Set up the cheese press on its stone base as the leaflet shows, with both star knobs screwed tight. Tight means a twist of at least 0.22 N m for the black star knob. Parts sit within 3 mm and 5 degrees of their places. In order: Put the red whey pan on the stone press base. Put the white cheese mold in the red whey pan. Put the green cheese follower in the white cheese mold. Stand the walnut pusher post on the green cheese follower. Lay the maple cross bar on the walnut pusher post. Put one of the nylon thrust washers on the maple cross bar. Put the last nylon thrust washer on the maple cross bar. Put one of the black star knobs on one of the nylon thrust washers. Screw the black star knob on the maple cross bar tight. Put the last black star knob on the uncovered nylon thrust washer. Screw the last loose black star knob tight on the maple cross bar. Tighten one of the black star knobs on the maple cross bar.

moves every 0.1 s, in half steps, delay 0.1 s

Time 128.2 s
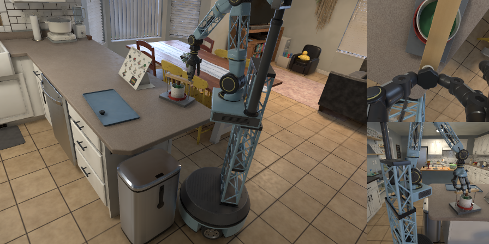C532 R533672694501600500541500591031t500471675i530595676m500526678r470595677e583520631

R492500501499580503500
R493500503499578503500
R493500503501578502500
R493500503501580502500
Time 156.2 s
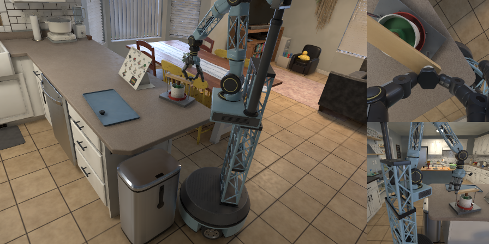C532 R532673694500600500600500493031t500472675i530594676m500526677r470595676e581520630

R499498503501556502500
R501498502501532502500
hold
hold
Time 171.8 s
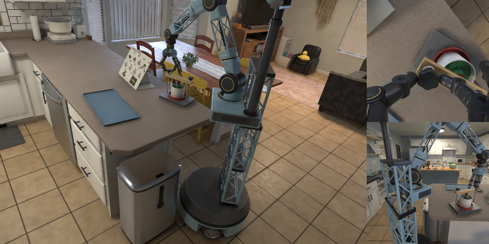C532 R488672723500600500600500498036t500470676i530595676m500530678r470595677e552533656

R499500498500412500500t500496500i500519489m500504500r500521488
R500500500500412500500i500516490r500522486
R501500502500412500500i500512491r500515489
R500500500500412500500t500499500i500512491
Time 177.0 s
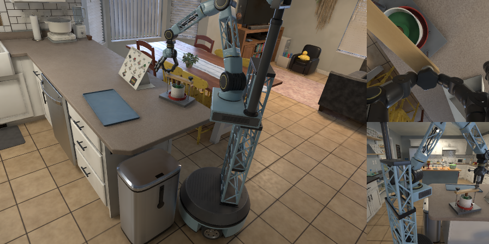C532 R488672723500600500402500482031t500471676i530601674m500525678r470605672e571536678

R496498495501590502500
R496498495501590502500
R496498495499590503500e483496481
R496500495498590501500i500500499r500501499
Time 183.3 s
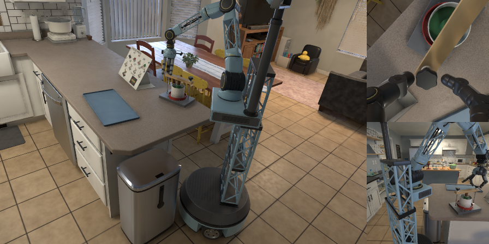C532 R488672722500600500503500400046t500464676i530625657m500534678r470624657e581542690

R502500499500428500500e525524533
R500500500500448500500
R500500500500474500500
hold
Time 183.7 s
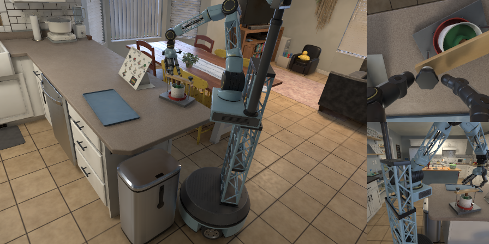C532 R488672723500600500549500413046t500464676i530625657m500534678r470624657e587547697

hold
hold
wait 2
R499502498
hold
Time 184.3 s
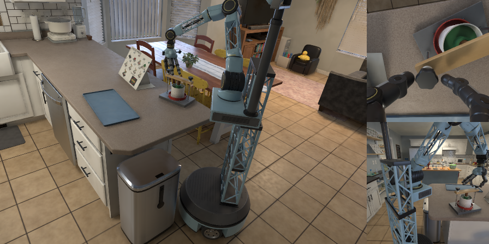C532 R488672723500600500550500413046t500464676i530625657m500534678r470624657e587547697

hold
hold
R500500500500502500500t500502500m500498500
R499500503500504500500t500506500m500495500
R499498503500506500500t500505500m500492500
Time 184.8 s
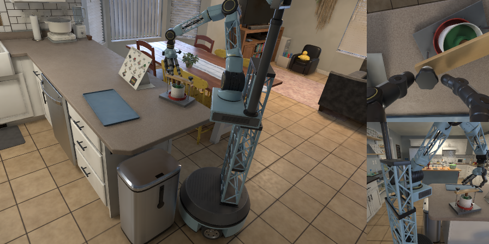C532 R488672723500600500549500413044t500465676i530625657m500533678r470624657e587547698

R498498501500510500500t500505500m500496500
R500498500500518500500t500505500m500496500
R500500500500530500500t500501500m500499500
R500500500500556500500t500505499i500498501m500491498r500497502
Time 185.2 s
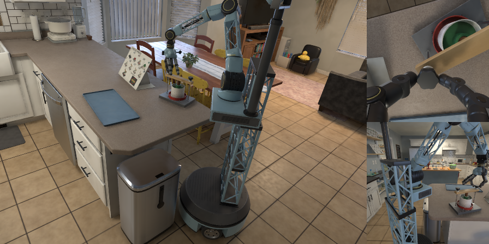C532 R488672723500600500539500408035t500470676i530625657m500528678r470624657e586547697

R499498498500580500500t500510497i500495505m500484495r500494505
R499498498500590500500t500513496i500493506m500479493r500492506e475478465
R497498499501592502500i500492506m500481493r500492506
R498498501501592502500t500515495i500492506m500481493r500492506
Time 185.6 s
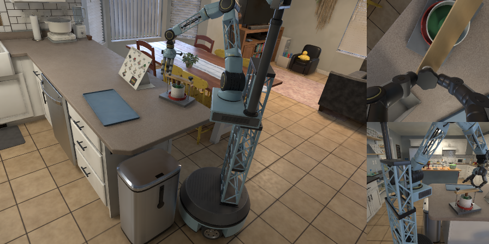C532 R488672723500600500479500402031t500470676i530619662m500525677r470618662e581542690

R497498499500590500500i500492506r500492505
R499498498498590501500i500492505r500492505
R499498498498590501500i500492505r500492505e480488472
R499498498500590500500i500492505r500493504
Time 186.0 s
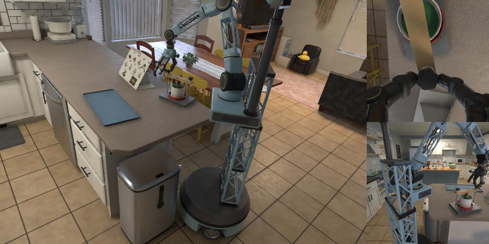C532 R488672723500600500421500439031t500471676i530608669m500525677r470608668e575538682

R497498497500592500500i500492505r500494504
R497498497501592502500i500493504r500494504
R498498496501590502500i500496502r500494503e482490477
R498498496500590500500r500493504
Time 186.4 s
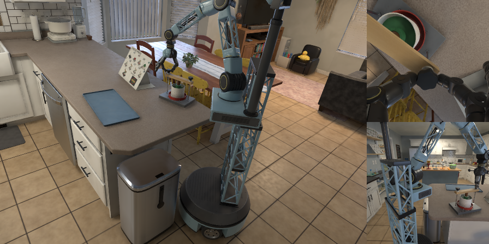C532 R488672723500600500400500504031t500470676i530600675m500525677r470601673e570536676

R497498497498590501500i500498500
R497498497499590503500
R497498497501592502500i500497501
R496498495500592500500
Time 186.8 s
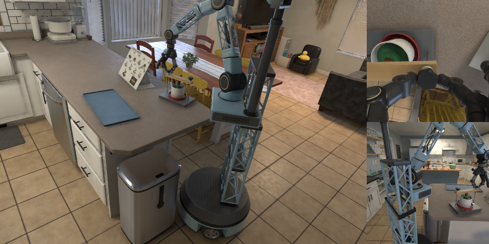C532 R488672724500600500426500567031t500470676i530597675m500525677r470595676e565534671

R494498496500590500500e486496482
R495498498501590502500
R495498498501590502500
R495498498501588502500
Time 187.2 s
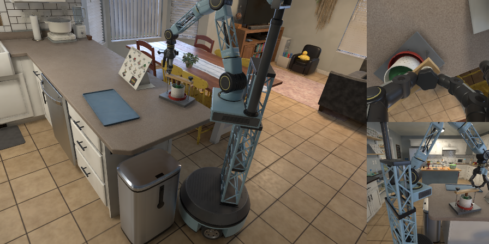C532 R489672723500600500487500599031t500471676i530596676m500525677r470595677e562534667

R495498498500588500500
R495498498498588501500
R495498498501586502500
R496498500501586502500e488498486
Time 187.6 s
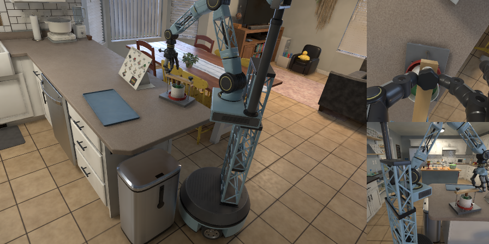C532 R489672723500600499552500585031t500471675i530595676m500526678r470595677e557533662

R496498500500586500500
R496498500500586500500
R496498500501586502500
R497498499501586502500
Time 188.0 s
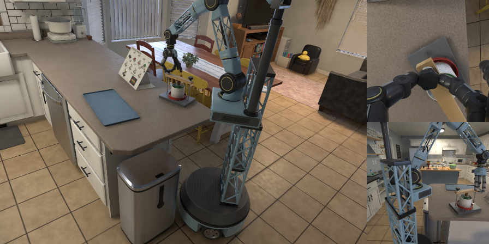C532 R488672723500600500594500535031t500472675i530595676m500526678r470595677e554533658

R498498501498586501500
R498498501498580501500e489502489
R499498498500566500500
R499498498500544500500
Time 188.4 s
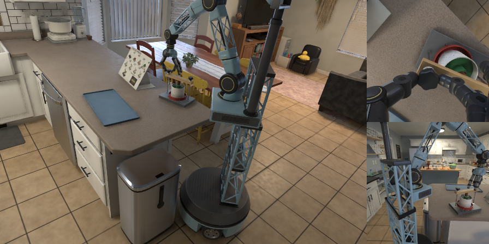C532 R488672723500600500597500474031t500472675i530595676m500526678r470595677e551533655

R500498500500520500500
hold
hold
hold
hold
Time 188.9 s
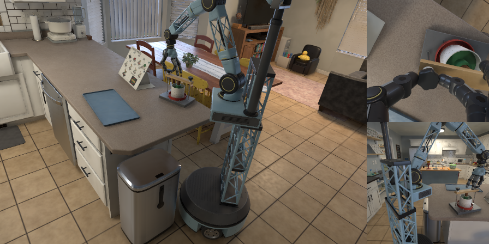C532 R488672723500600500592499461031t500472675i530595676m500526678r470595677e549533654

hold
R500496500
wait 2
R500496500501498502500t500506498m500489497
R500496500501494502500t500499500m500499500
R500496500500488500500m500501500
R500498500500476500500
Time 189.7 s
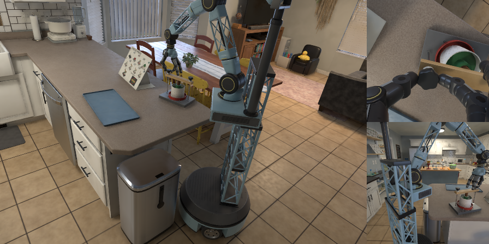C532 R488672723500600500593500464033t500471676i530595676m500527678r470595677e550533654

R500500500500450500500t500499500m500500499
R502500499502424499500m500500499
R500500500502414499500t500495500i500502499m500504500r500502499
R500500500500412500500t500494500i500515492m500505500r500516491e520500522
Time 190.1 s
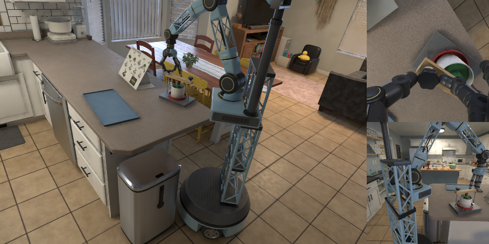C532 R488672723500600500600500507036t500470676i530595676m500529678r470595677e552533655

R500500500500412500500t500495500i500520489r500517491
R501500502500412500500i500519488m500502500r500516490
R500500500500412500500t500499500i500514490r500514489
R500500500499412498500i500510492r500512491
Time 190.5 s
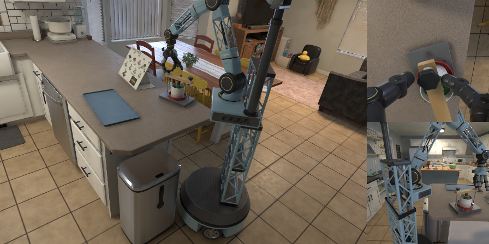C532 R488672723500600500574500568046t500464676i530616665m500534678r470612667e555533659

R500500500499412498500r500510492e519502520
R500500500500412500500i500503497
R500500500500412500500r500502498
R500500500500414500500i500502498
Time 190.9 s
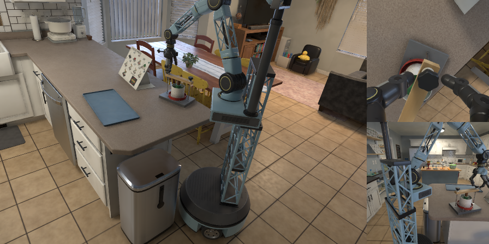C532 R488672723500600500515500599046t500464676i530623659m500534678r470624658e559533664

R500500500500414500500i500504496
R500500500500412500500e520502522
R500498500500412500500
R500500500500412500500
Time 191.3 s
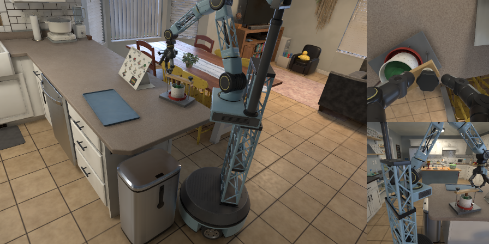C532 R488672723500600500450500586046t500464676i530622659m500534678r470624657e563534668

R499500498502412499500i500503497
R499500498502412499500e521506524
R500500500499410498500
R503500501499408498500i500503497
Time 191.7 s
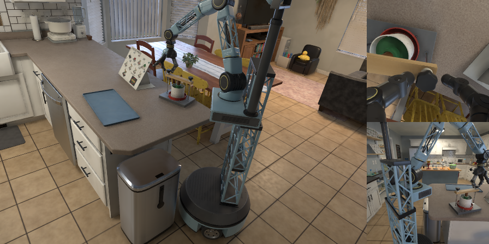C532 R488672723500600500406500535046t500464676i530621660m500534678r470624657e567535672

R500500500500408500500
R499500498500408500500
R502500499500408500500e525512529
R500500500500408500500i500503497
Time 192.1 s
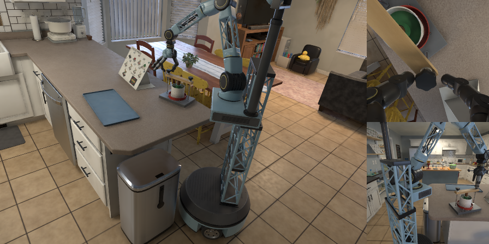C532 R488672722500600500404500474046t500464676i530621661m500534678r470624657e571536677

R502500499502408499500
R501500497502408499500e525514535
R500502500499410498500i500503497
R501500502500410500500
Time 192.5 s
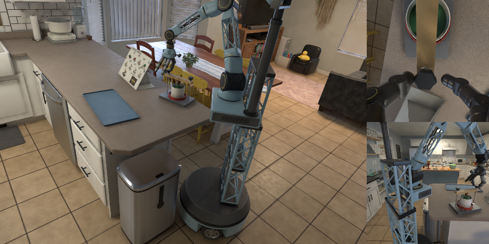C532 R488672722500600500452500412046t500464676i530619662m500534678r470624657e577539684

R500500500500408500500i500503497
R501500497500408500500i500503497
R501502502500414500500i500503497e528526540
R501502502500428500500i500503497
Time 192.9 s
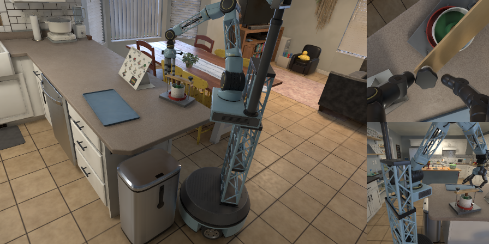C532 R488672722500600500520500402046t500464676i530617664m500534678r470624657e583543692

R500500500500448500500i500504496
R499498498500474500500
R499500498i500506495
R499500498500500500500
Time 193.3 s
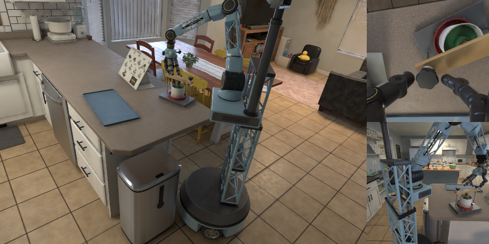C532 R488672723500600500550500413046t500464676i530615665m500534678r470624657e587547697

hold
Rt500502500i500508493m500498500
R501500502500502500500t500506500m500495500
R501500502500506500500t500505500m500491500
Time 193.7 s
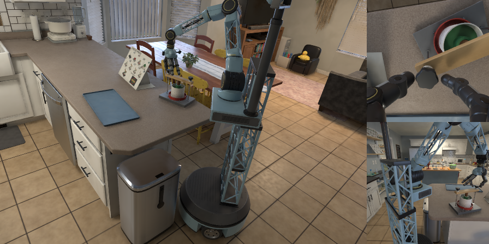C532 R488672723500600500550500413044t500465676i530620661m500533678r470624657e586547697

R500500500500508500500t500505500m500496500
R498498501500512500500t500505500m500496500
R498498501500520500500t500501500m500498500
R500500500500536500500t500505498i500499500m500490497r500496503
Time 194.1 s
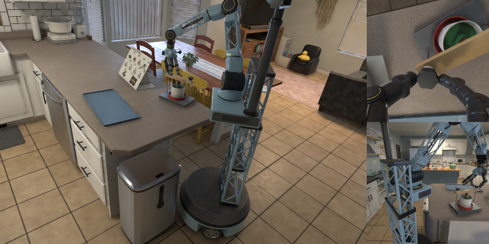C532 R488672723500600500543500410035t500470676i530623659m500528678r470624657e586546697

R500500500500562500500t500509497i500496503m500483495r500493506
R500500500500582500500t500513496i500493506m500479493r500492506e477480466
R500498500500590500500i500494505r500492506
R502498499500592500500t500514496i500495504m500480493r500492506
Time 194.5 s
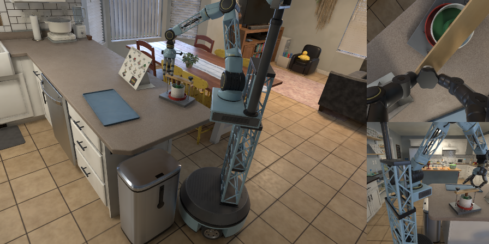C532 R488672723500600500494500400031t500471676i530614666m500525678r470617663e582543691

R499498498500592500500i500495503r500492505
R501498497500590500500r500492505e477484471
R501498497498590501500i500498501r500492505
R501498497498592501500r500492505
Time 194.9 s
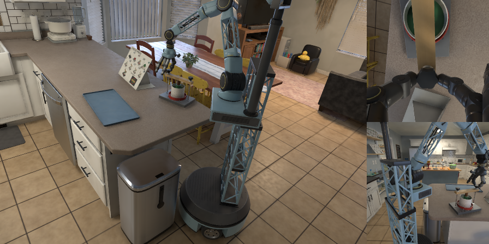C532 R488672723500600500431500428031t500470676i530605672m500525678r470608669e576539684

R500498496500592500500r500492504
R498498496500590500500r500492504
R498498496500590500500r500493503
R498498494501590502500e484492476
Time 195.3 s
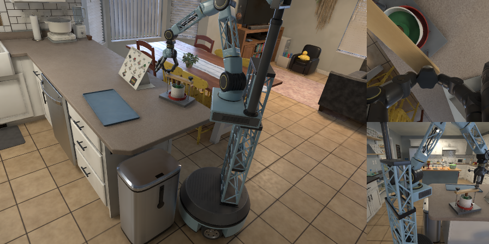C532 R488672724500600500401500490031t500470676i530603673m500525678r470598674e570536677

R498498494499590503500
R498498494499592503500
R496498495500592500500
R496498495500590500500
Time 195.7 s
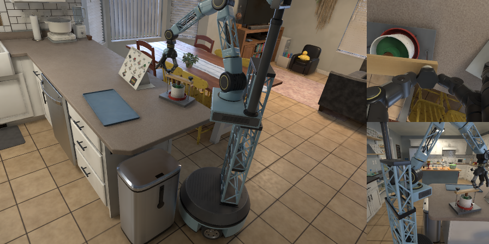C532 R489672724500600500417500556031t500470676i530603673m500525678r470595676e566535672

R494498496499590503500
R494498496499590503500
R494498496501590502500e484496483
R492498497500590500500
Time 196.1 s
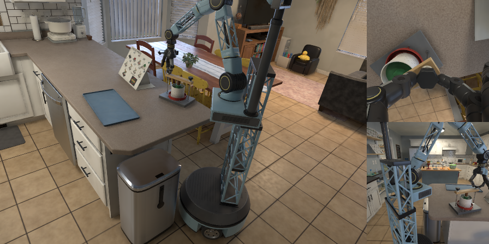C532 R489672724500600499464501593031t500470676i530603673m500525678r470595676e562534667

R493498499501590502500
R493498499501588502500
R493498499501586502500
R494498500500586500500
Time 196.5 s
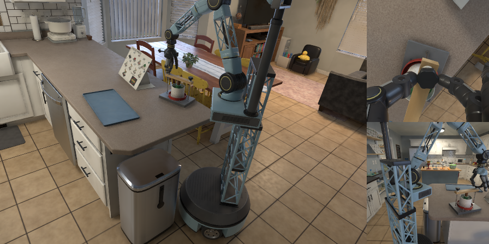C532 R489672723500600500540500592031t500471676i530603673m500525678r470595676e558533663

R494498500500586500500e486502486
R494498500501586502500
R494498502501586502500
R494498502500586500500
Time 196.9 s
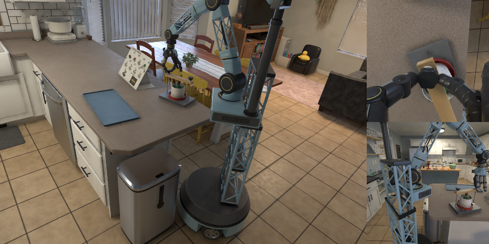C532 R489672723500600500588500548031t500471676i530603673m500526678r470595676e555533659

R496498502500588500500
R497498503501586502500
R499498503501576502500
R499498503500564500500e491500493
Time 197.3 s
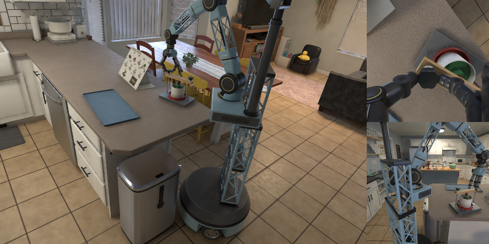C532 R488672722500600500599500484031t500471676i530603673m500526678r470595676e551533655

R499498503500540500500
hold
hold
Rt500512497i500506496m500481494
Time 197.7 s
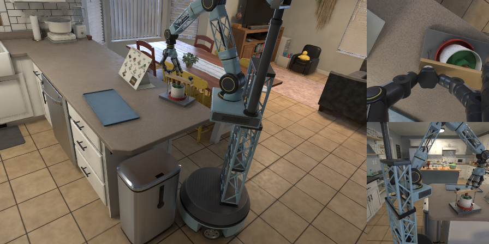C532 R488672722500600500592500461031t500471676i530603673m500526678r470595676e550533654

R501500502500494500500t500505499i500502499m500491498
R501500502500486500500t500499500i500501500m500500501
R501500502502474499500m500501500
R501500502502448499500
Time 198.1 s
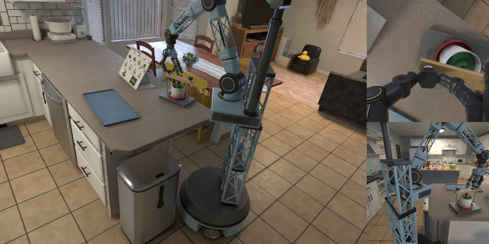C532 R488672722500600500594500467034t500470676i530603673m500527679r470595676e550533654

R501502502500422500500t500499499i500499501m500500499
R501502502500412500500t500498499i500501499m500501499r500504498
R501500502500412500500t500494500i500506496m500505500r500508496
R499500498500412500500i500508494m500506500r500515492
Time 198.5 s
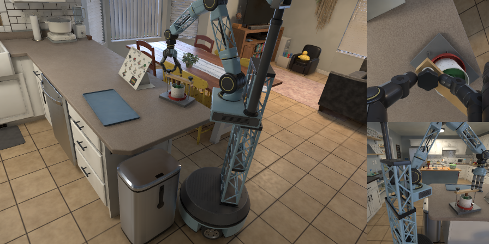C532 R488672723500600500597500524037t500469675i530602674m500529678r470597675e552533657

R500500500500412500500i500516489m500504500r500521488e520500522
R500500500500412500500i500513491r500518489
R500500500500412500500i500516487r500513490
R499500498500412500500i500510492
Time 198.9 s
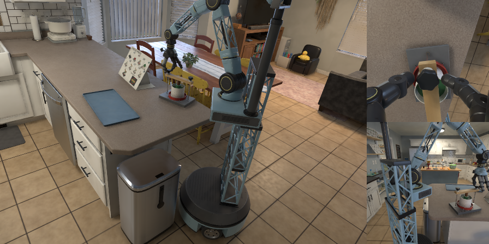C532 R488672723500600500561500579046t500464676i530615665m500534678r470619662e556533661

R498500501502412499500i500509492r500504496
R501500502502412499500r500503497e519504520
R500500500499412498500r500503497
R500500500499414498500
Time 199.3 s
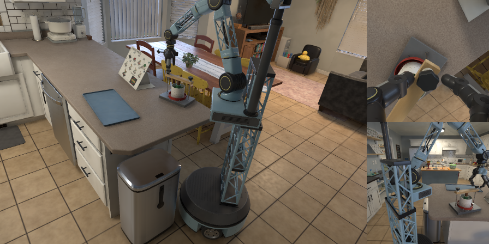C532 R488672723500600500498500600046t500464676i530622660m500534678r470619662e560533664

R497500499500414500500r500503497
R499498498500412500500r500503497
R502498499500412500500e523504523
R500500500500412500500r500505496
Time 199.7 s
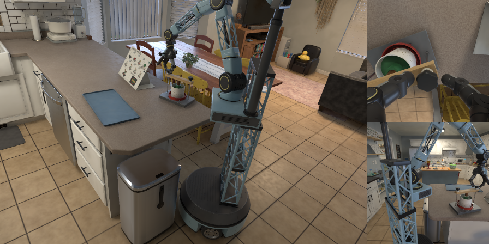C532 R488672723500600500436500577046t500464676i530622660m500534678r470616664e563534668

R500502500500410500500
R500500500499410498500r500505496
R502500499501410497500r500505496
R500500500502408499500r500504496e524508527
